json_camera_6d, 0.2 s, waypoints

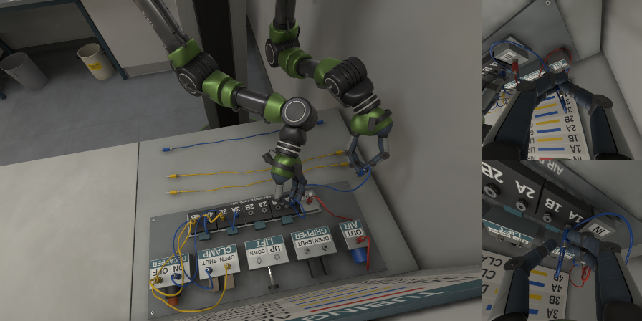R 139 109 632, 22 82 52, 74 -49 46, 17, tips 0 -17 145, 12 17 146, -12 17 147. L 322 18 592, 1 96 29, 90 11 -41, 0, tips 0 4 142, 12 1 143, -12 -13 147. Base. Camera 707, -5 -48 -87
{"right": {"position": [0.139, 0.109, 0.632], "rotation": [-0.632, -0.289, 0.719, 0.743, -0.488, 0.457], "gripper": 0.017, "thumb": [0.000, -0.017, 0.145], "index": [0.012, 0.017, 0.146], "middle": [-0.012, 0.017, 0.147]}, "left": {"position": [0.322, 0.018, 0.592], "rotation": [0.430, -0.266, 0.863, 0.903, 0.113, -0.415], "gripper": 0.000, "thumb": [0.000, 0.004, 0.142], "index": [0.012, 0.001, 0.143], "middle": [-0.012, -0.013, 0.147]}, "base": [0.000, 0.000, 0.000]}

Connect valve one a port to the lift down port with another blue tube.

{"right": {"position": [0.139, 0.110, 0.632], "rotation": [-0.632, -0.289, 0.719, 0.743, -0.488, 0.457], "gripper": 0.007, "thumb": [0.000, -0.012, 0.145], "index": [0.012, 0.013, 0.146], "middle": [-0.012, 0.012, 0.146]}, "left": {"position": [0.322, 0.018, 0.592], "rotation": [0.430, -0.266, 0.863, 0.903, 0.113, -0.415], "gripper": 0.000, "thumb": [0.000, -0.007, 0.136], "index": [0.012, 0.007, 0.140], "middle": [-0.012, 0.004, 0.140]}, "base": [0.000, 0.000, 0.000]}
